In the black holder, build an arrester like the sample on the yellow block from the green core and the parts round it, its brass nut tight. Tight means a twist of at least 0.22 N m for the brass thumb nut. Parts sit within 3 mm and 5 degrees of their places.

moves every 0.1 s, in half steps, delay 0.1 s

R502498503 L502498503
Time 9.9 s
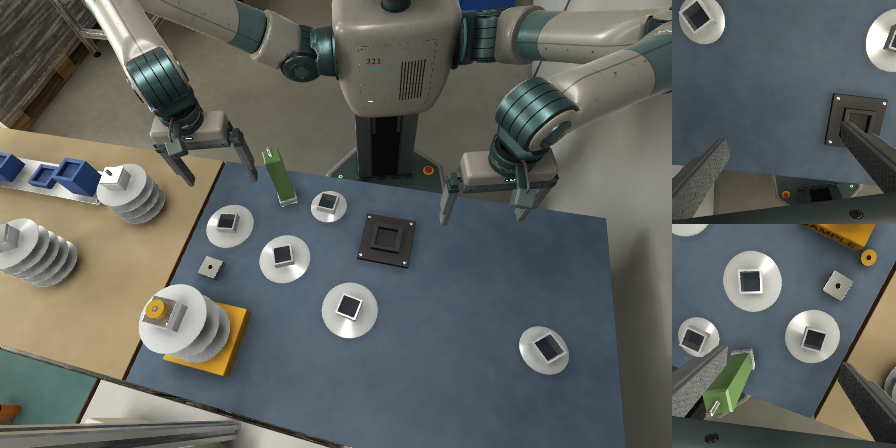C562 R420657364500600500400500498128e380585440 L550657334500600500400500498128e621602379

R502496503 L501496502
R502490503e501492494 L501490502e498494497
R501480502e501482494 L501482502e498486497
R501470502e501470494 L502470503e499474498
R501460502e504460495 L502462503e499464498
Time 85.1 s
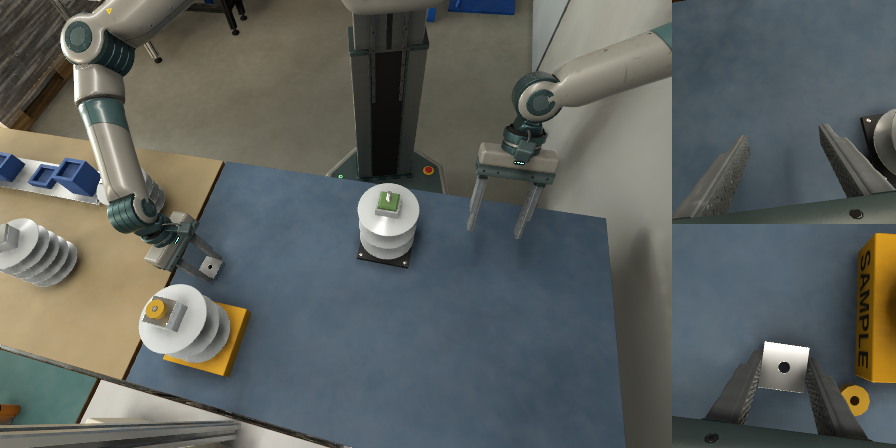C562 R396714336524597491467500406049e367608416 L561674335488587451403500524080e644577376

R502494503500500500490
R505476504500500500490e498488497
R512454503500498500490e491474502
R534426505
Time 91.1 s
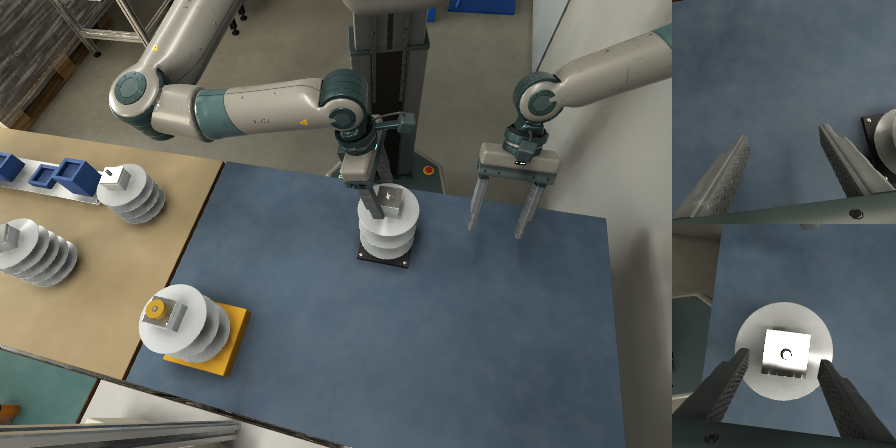C562 R504664353523597494474500403080e406605371 L561674334488587451403500524080e644577377

R361486528502518506500e390472573
R354504528505520506500e387478586
R350522526505520506500
R351536520505520506500
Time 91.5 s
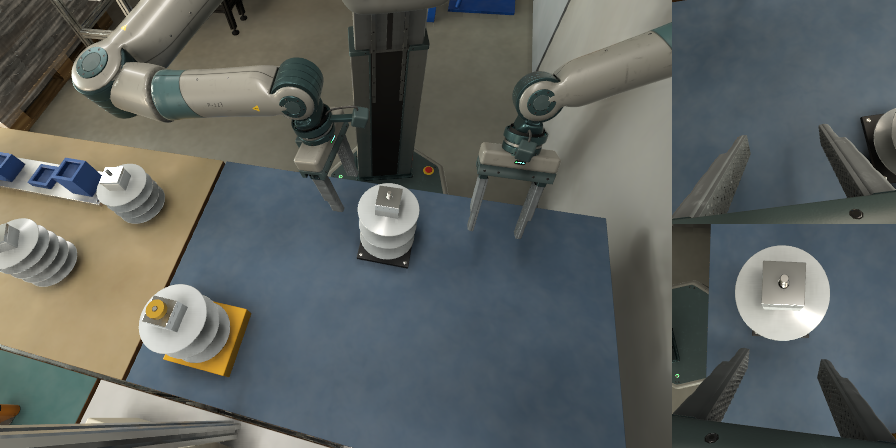C562 R483662357520598493465501406080e390601381 L561674335488587451403500524080e644577377

R351544510506522508500
R353548496506522508500
R354548484506524508500
R356546470504522509500
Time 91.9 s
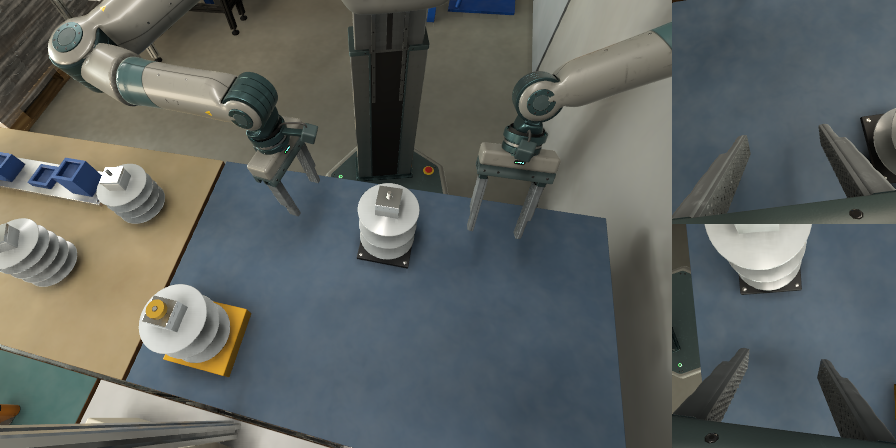C562 R460669358516599494454502411080e375599397 L561674335488586451403500524080e644577377

R358542458503520508500
R359540447503518508500
R362538440502518506500e476486538
R364536434502518506500e485490523
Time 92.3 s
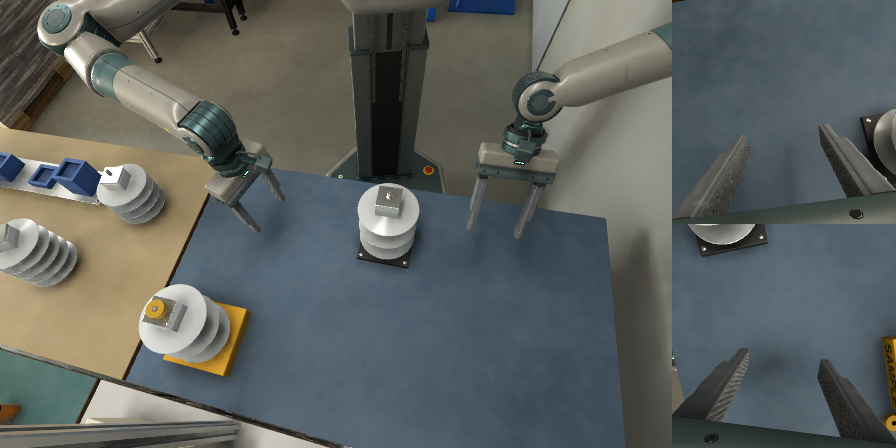C562 R439676352512599496445503416080e367597409 L561674335488587451403500524080e644577377

R368534428502518506500e493492510
R368534426503518508500
R370534424503518508500
R371534423502518509500
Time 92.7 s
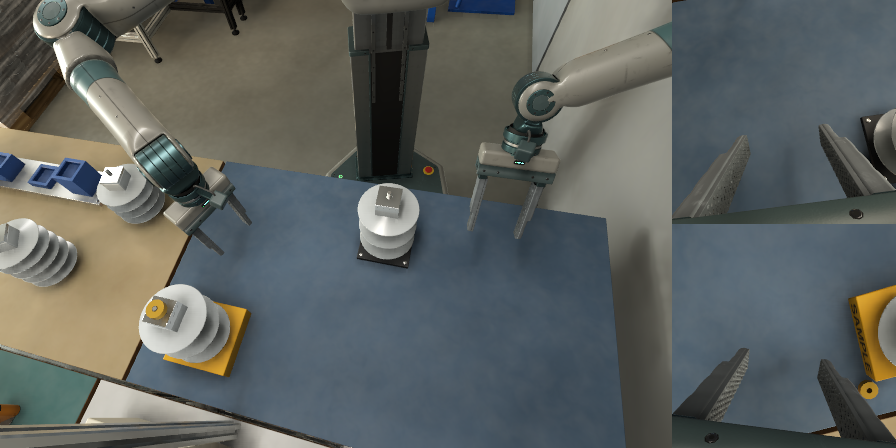C562 R418682341509600497437503422080e365596412 L561674335488587451403500524080e644577376

R371532423502518509500
R373536425502520509500
R375540425503520508500
R387554431503520508500
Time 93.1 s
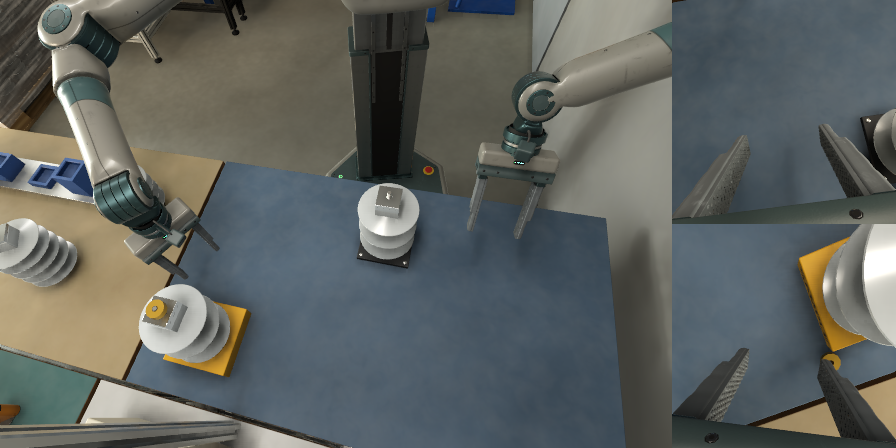C562 R398688329505600498430502429080e367597409 L561674335488587451403500524080e644577376

R406570443502520509500e546534444
R433578460500518507500
R461574477500514507500
R483556490499510506500
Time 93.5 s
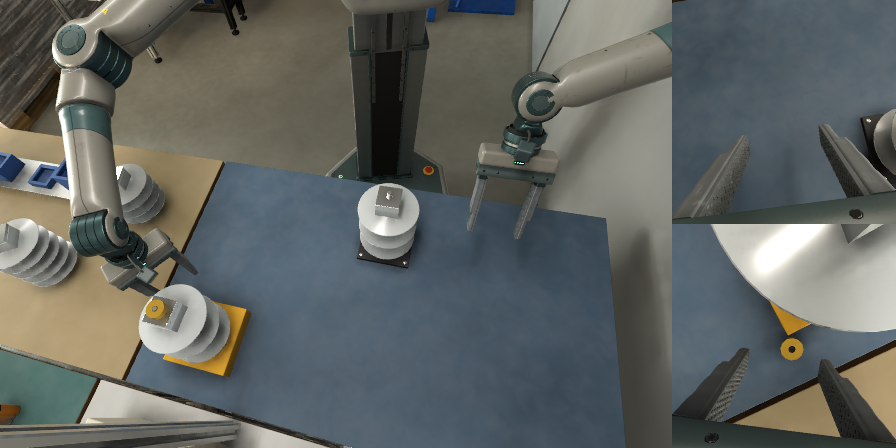C562 R383698320502600500423502436080e373602402 L561674334488587451403500524080e644577376

R496534498
hold
hold
hold
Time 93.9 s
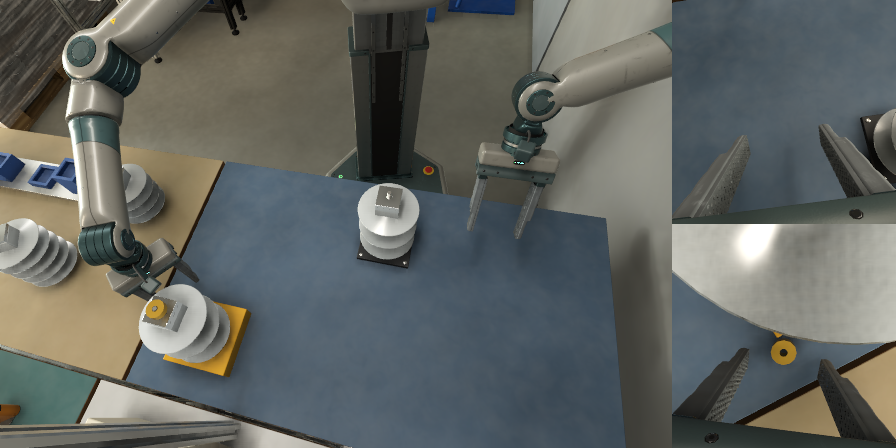C562 R381704319500600500421500439080e376606399 L561674335488587451403500524080e644577376

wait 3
R504496502
R504494502
hold
hold
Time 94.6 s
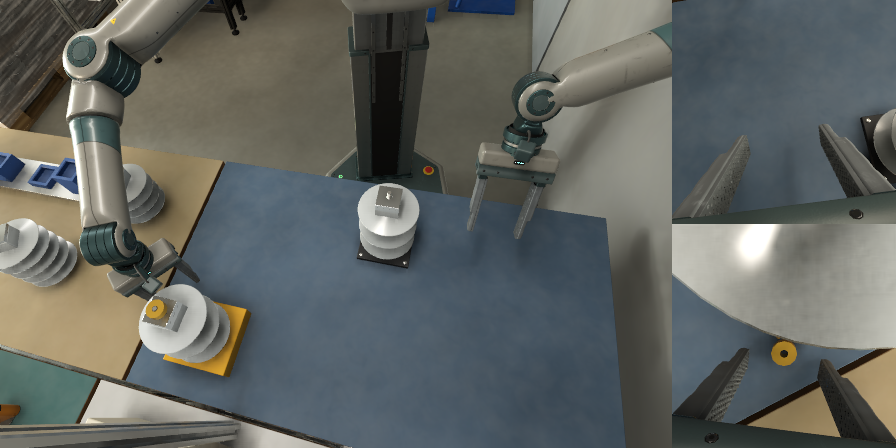C562 R382704319500600500421500439080e376606399 L561674335488587451403500524080e644577376

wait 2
R504510502500504500500
R503526500500510500500
R504544502500516500500
R503554500500518500500
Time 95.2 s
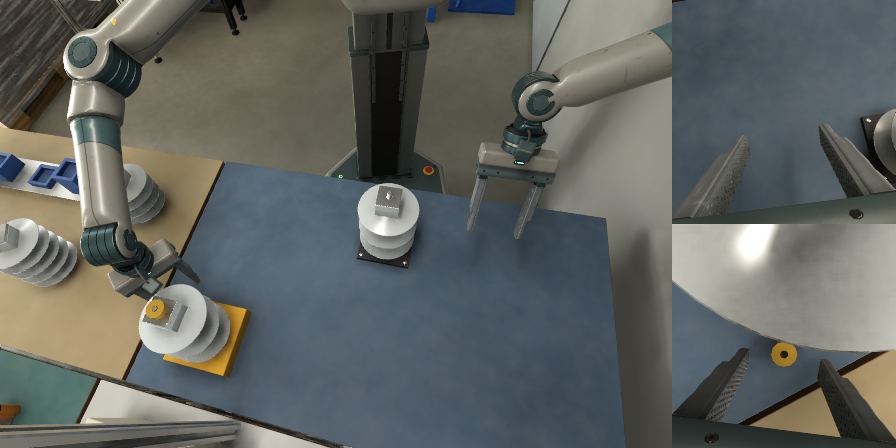C562 R382705319500600500420500440080e376606399 L561674335488587451403500524080e644577376

R501550502500518500500
R501540502500514500500
R502526503498510501500
hold
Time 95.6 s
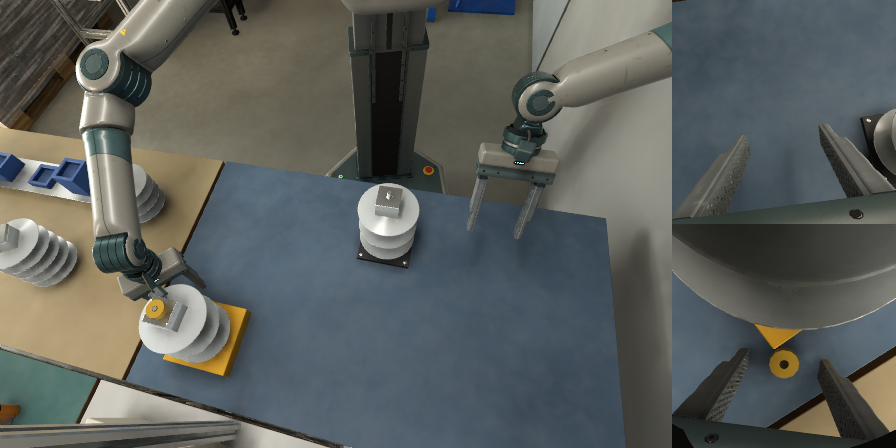C562 R382714319500600501415501448080e380611397 L561674334488587451403500524080e644577376

hold
hold
hold
R501496502500500500460
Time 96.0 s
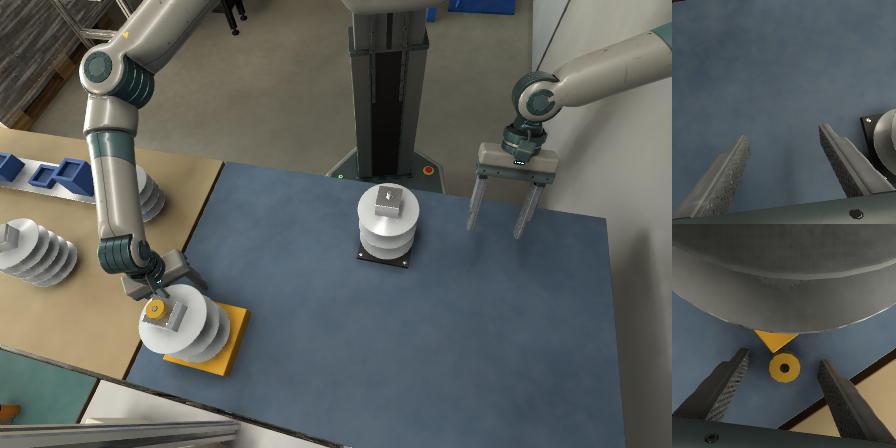C562 R382715319500600500414500450080e380612397 L561674335488587451403500524080e644577376

R501496502500500500460
R501496502500500500460
R501496502500500500460
R502496503500500500462
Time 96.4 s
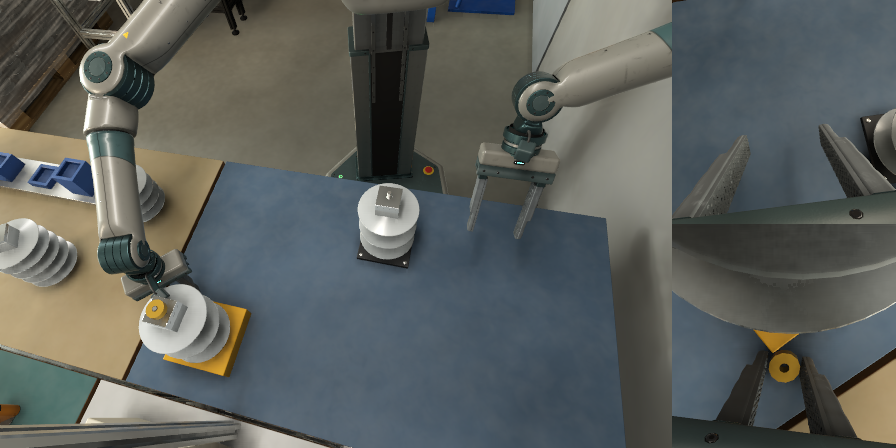C562 R382715319500600500414500450038e380612397 L561674335488587451403500524080e644577376

hold
R502484503500498500500
R501464502500496500500
R502430503500490500500
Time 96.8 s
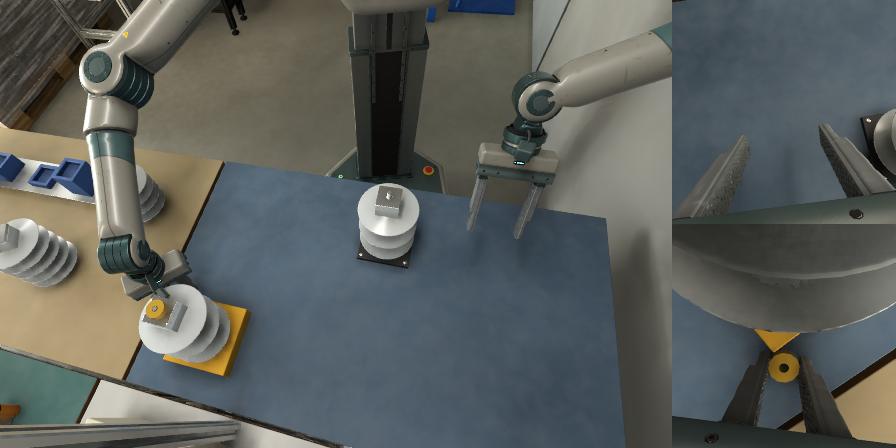C562 R382715319500600500414500449032e380612397 L561674334488587451403500524080e644577376

R506398505500486500500e470446510
R519376516500482500500
R538370532500478500500
R564384553502476499500
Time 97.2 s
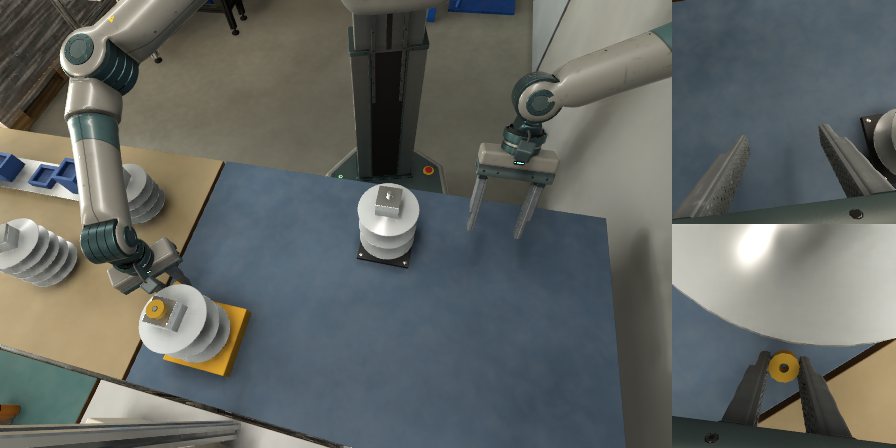C562 R383700320500600499418499443032e375605400 L561674335488587451403500524080e644577376

R588408572502476499500
R604430585502476499500
R616446591502476499500
R624450587502476499500
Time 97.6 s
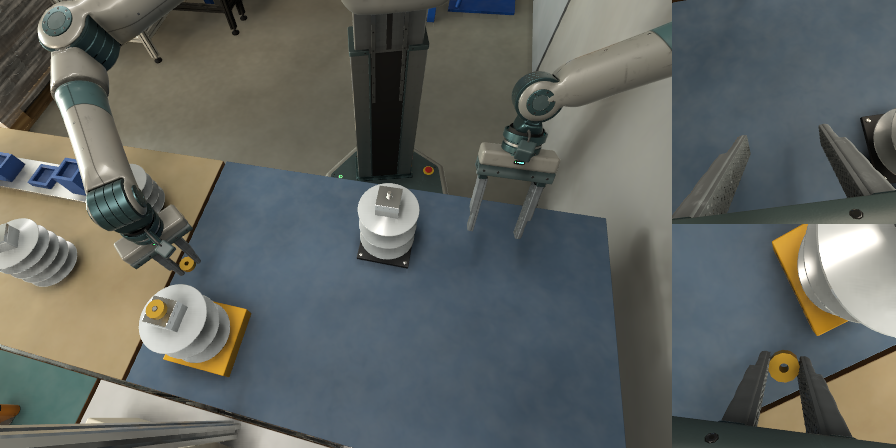C562 R396686330499600499425499433032e368597407 L561674335488587451403500524080e644577377

R631450580502476499500
R637448568502476499500e509490481
R639446557502476499500
R642442547502478499500
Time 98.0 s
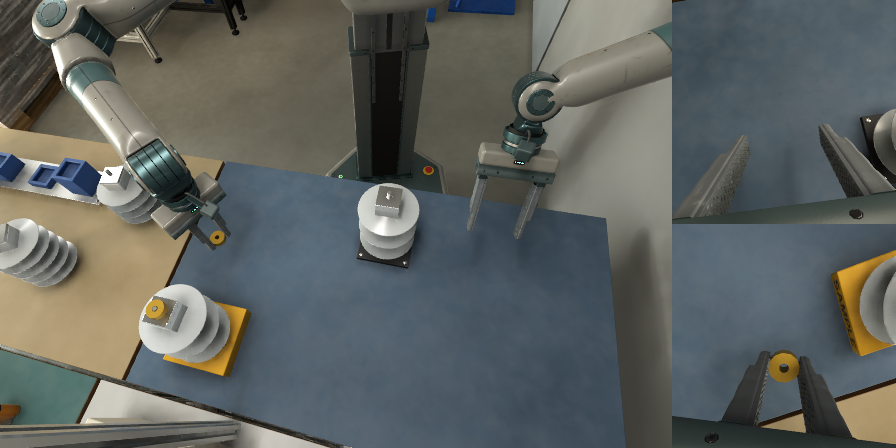C562 R415679341499600499434499425032e366595410 L561674335488587451403500524080e644577377

R643440539502478499500
R645438532502480499500
R645436525502480499500
R644434520502480499500
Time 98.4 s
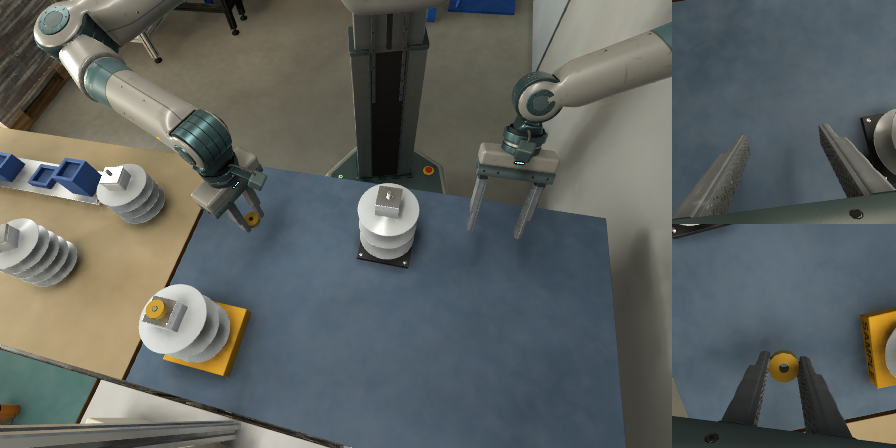C562 R437670346500600499443499418032e370595402 L561674335488587451403500524080e644577376

R643434516502480499500e579494405
R642434514502480499500e585486403
R642434514500480500500
R645440515500478500500
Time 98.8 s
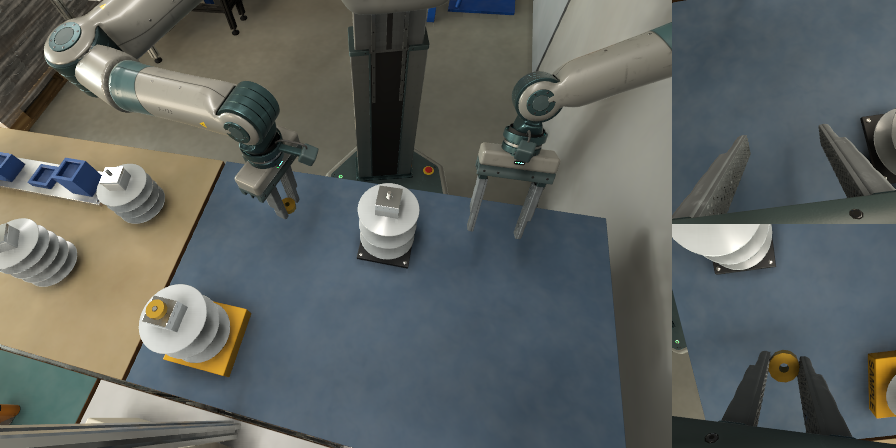C562 R458660348500600500452500412032e381594389 L561674334488587451403500524080e644577376

R647446514500478500500
R649460514500478500500
R652478515500478500500
R649496514500478500500
